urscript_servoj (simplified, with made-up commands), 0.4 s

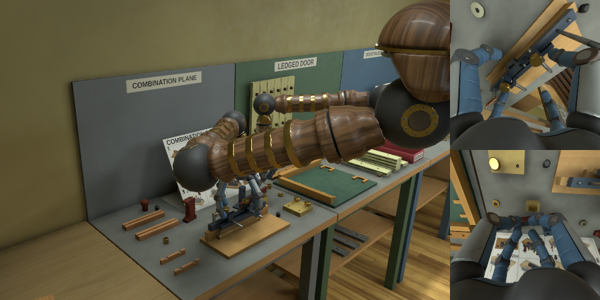R joints 19 73 -87 66 72 -87 -7, 818 -70 114, 1 -3 -100, 58 82 -2, 28, tips 0 -24 179, 23 0 178, 0 23 179, -23 0 179. L joints 37 68 -89 91 74 -95 151, 682 145 101, -14 -2 -99, 12 -99 0, 129, tips 0 74 179, 74 0 179, 0 -74 179, -74 0 179. Torso joints 396. Base. Camera -265 896 728, 76 -55 -33, -58 -81 1
right: servoj([0.3242, 1.2823, -1.5111, 1.1536, 1.2481, -1.5187, -0.1253])
right: rq_move(219)
right: set_thumb([0.000, -0.024, 0.179])
right: set_index([0.023, 0.000, 0.178])
right: set_middle([0.000, 0.023, 0.179])
right: set_ring([-0.023, 0.000, 0.179])
left: servoj([0.6446, 1.1840, -1.5608, 1.5806, 1.2984, -1.6494, 2.6282])
left: rq_move(86)
left: set_thumb([0.000, 0.074, 0.179])
left: set_index([0.074, 0.000, 0.179])
left: set_middle([0.000, -0.074, 0.179])
left: set_ring([-0.074, 0.000, 0.179])
set_torso([0.396])
set_base([0.000, 0.000, 0.0000])

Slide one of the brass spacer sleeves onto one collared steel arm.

right: servoj([0.2941, 1.3273, -1.5692, 0.9846, 1.1916, -1.4918, -0.3724])
right: set_index([0.024, 0.000, 0.179])
right: set_middle([0.000, 0.024, 0.179])
right: set_ring([-0.024, 0.000, 0.179])
left: servoj([0.7028, 1.2438, -1.5543, 1.6094, 1.3295, -1.6509, 2.4553])
left: rq_move(87)
left: set_index([0.075, 0.000, 0.179])
set_torso([0.395])
